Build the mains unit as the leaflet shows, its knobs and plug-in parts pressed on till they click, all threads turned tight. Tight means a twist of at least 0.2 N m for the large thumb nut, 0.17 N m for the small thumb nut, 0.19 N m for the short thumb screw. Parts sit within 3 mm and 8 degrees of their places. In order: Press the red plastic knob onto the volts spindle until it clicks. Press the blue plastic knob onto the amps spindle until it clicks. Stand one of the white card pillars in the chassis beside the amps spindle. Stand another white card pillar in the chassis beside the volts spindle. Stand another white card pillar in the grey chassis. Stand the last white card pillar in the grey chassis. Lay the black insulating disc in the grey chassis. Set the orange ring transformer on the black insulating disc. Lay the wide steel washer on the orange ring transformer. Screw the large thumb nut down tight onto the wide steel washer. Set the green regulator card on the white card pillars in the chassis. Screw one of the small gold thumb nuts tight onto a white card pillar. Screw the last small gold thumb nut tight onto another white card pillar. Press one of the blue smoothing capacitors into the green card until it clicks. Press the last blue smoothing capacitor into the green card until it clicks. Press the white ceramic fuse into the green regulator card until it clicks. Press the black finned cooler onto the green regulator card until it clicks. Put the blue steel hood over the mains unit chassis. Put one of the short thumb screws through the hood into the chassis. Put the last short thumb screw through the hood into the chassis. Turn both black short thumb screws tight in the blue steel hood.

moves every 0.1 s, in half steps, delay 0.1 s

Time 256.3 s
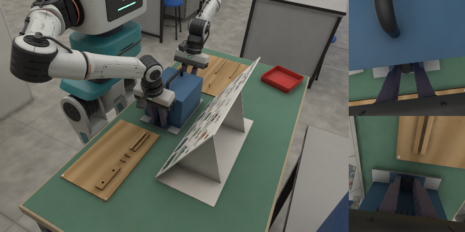C541 R495671436512597523412500548027e429579382 L520671481488597477412500547027e549598568

R471500460 L528498538
R485502463 L515498537
R510500482 L494500519
R527500513 L478502486
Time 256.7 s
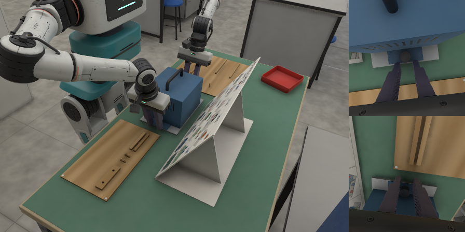C541 R493671431513596523412501548027e422579381 L522671487487596477412500547027e548597575

R525500539 L475500461e507500451
R514498534 L483498467
R500500504501498498500 L498502495499500502500
R495500491501478498500 L506502507499480502500
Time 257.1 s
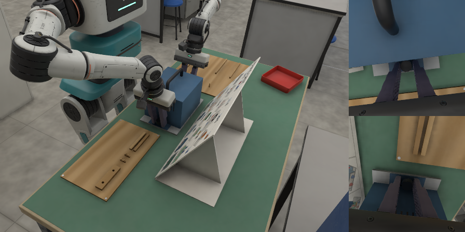C541 R495671435512597523412500547027e428579382 L520671482488597477412500547027e549597569

R498500495501458498500 L503500503499458502500
R501500498500450500500e520500504 L500500500500448500500
R503500499500452500500 L498500499500450500500
R502500501500470500500 L498500499500470500500
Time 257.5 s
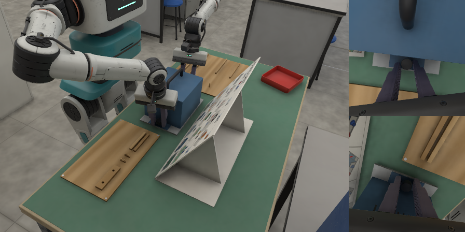C541 R495671434505597526402500519027e430580382 L520671483496597475402500518027e548598571

R500500500500488500500 L500500500500490500500
hold
R500500500
R500500500500502500473
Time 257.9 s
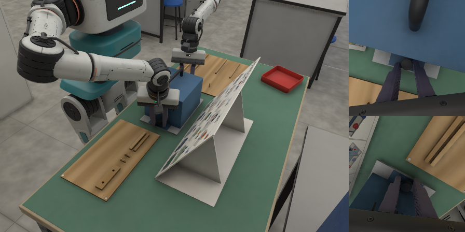C541 R495671434502596526400500509027e432580382 L520671483498597474400500509027e548598570

hold
hold
hold
R500500500500502500500
R500500500500514500500
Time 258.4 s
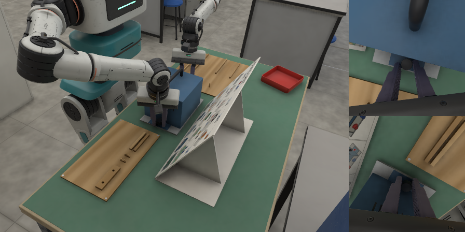C541 R495671434503596526400500510022e432580382 L520671483498597474400500509027e548598570

R500500500500528500500
R500500500500536500500
R500500500500536500500e486494498
R500500500500528500500
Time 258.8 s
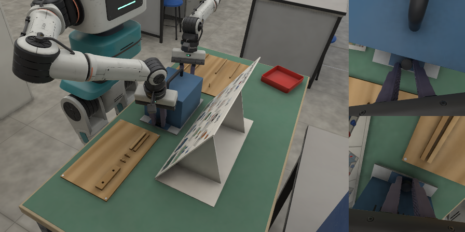C541 R495671434507597525403500526022e429580382 L520671483498597474400500509027e548598570

R500500500500518500500
R500500500500514500500
R500500500500514500500
R500500500500496500500 L500500500
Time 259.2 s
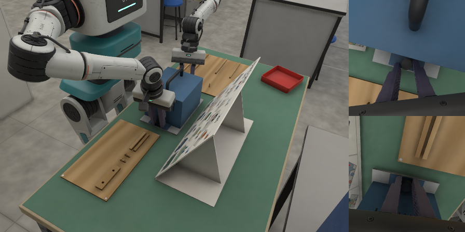C541 R495671434511597524408500540023e428579382 L520670483498597474400500509027e548599570

hold
hold
hold
hold
L500500500500500500473
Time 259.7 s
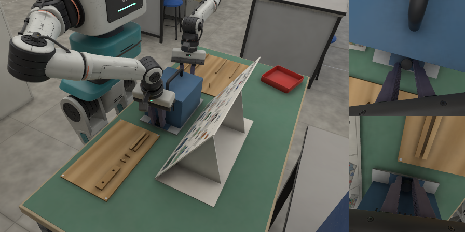C541 R495671434510597524408500539023e428579382 L520670483498597474400500509027e548599570

hold
hold
hold
L500500500500508500500
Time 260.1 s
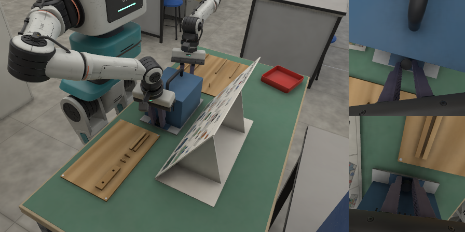C541 R495671434510597524408500539023e428579382 L520670483498597474400500509023e548599570

L501502498500522500500
L501502498500532500500
L501502498500536500500
L500500500500498500500
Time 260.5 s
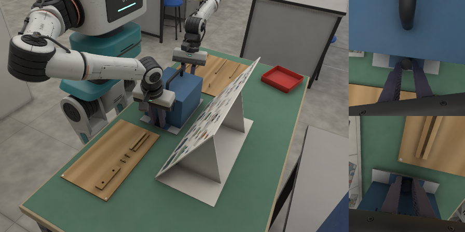C541 R495671434510597524408500539023e428579382 L520670483493597475403500526023e548599571

hold
hold
hold
hold
R500500500500516500500 L500500500500514500500
